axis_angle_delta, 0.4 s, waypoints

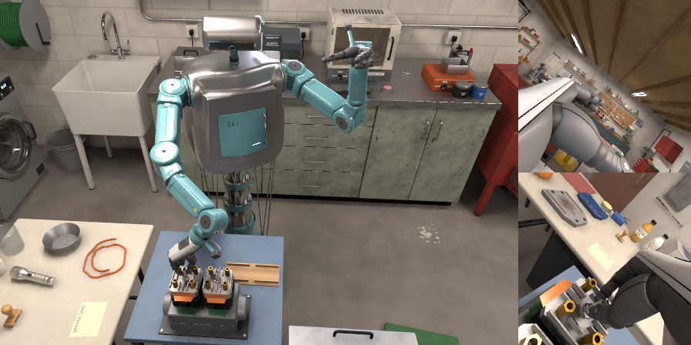R 571 -357 1000, 0 -1 -100, -22 -98 1, 0, tips 15 35 125, 17 56 126, 7 45 70. L 513 151 1592, 27 -96 5, -92 -28 -27, 96, tips 15 12 123, 21 -106 124, 4 -106 125. Base. Camera 1383 -418 2015, -73 28 -62, 36 93 0

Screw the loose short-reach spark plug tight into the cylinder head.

right position: -0.1 0.1 0.0; rotation: 0.49 0.87 -0.06 0.1; gripper: 0.7; thumb: -0.2 -0.4 0.0; index: 0.1 0.6 0.0; middle: 0.0 0.0 -0.1
left position: -0.1 0.0 0.0
base: 0.0 0.0 0.0
